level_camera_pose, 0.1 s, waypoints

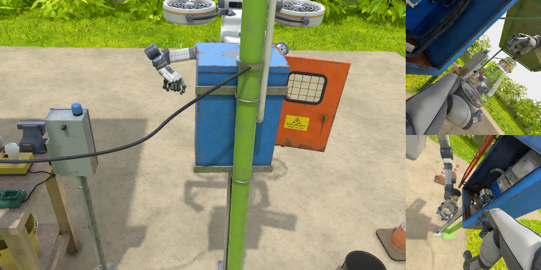R -117 783 1479, 1 100 -1, 91 -1 -42, 39, tips 15 10 115, 15 84 116, 7 44 74, -10 40 66, -21 39 60. L 19 970 1517, -85 -1 52, 51 14 85, 22, tips 16 -23 123, 21 -67 124, 5 -53 124, -13 -56 120, -28 -88 109. Camera 2029, 2 57 82, 100 -3 0
R471696620501600499591499458039t500500500i500500500m500500500r500500500l500500500 L505743629415499552551514585022t500500500i500500500m500500500r500500500l500500500

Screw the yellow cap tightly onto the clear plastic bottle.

R471688620501600498591498458039 L505735629415499552551514585007t500493499i500503499m500501500r500501499
